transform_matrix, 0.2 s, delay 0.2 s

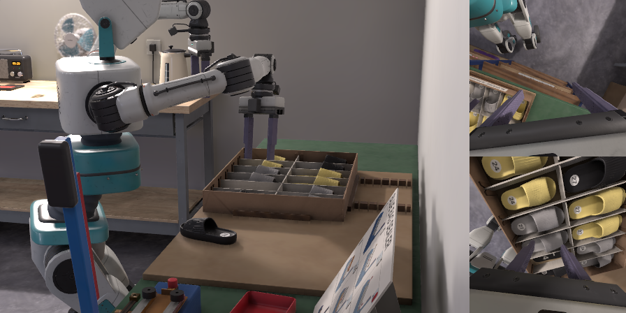R 473 -96 117, -12 -21 -97, 58 -81 10, 67. L 393 272 250, 0 0 -100, 0 100 0, 128. Base. Camera -129 -1939 626, 27 93 -26, 96 -28 -1
right matrix: 0.803 0.584 -0.119 0.473 0.555 -0.805 -0.210 -0.096 -0.218 0.103 -0.970 0.117; gripper: 0.067
left matrix: -1.000 -0.001 0.001 0.393 -0.001 1.000 -0.001 0.272 -0.001 -0.001 -1.000 0.250; gripper: 0.128
base: 0.000 0.000 0.000

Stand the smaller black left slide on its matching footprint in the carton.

right matrix: 0.966 -0.109 -0.235 0.407 -0.126 -0.990 -0.061 -0.170 -0.226 0.089 -0.970 0.118
left matrix: -1.000 -0.001 0.001 0.393 -0.001 1.000 0.000 0.272 -0.001 0.000 -1.000 0.250
